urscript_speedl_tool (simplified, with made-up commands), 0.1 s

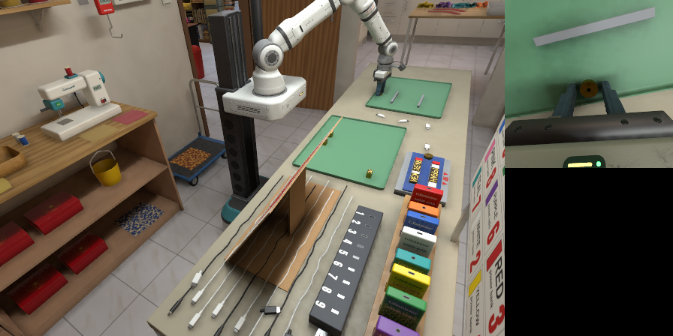R 626 624 1442, 1 100 0, -67 0 -74, 39. Base. Camera 642, -5 59 80, 100 9 0

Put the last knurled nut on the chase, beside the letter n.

speedl(in_tool([0.000, 0.000, 0.000, 0.00, 0.00, 0.00]), a=5)
rq_move(216)
set_base([0.000, 0.000, 0.00])
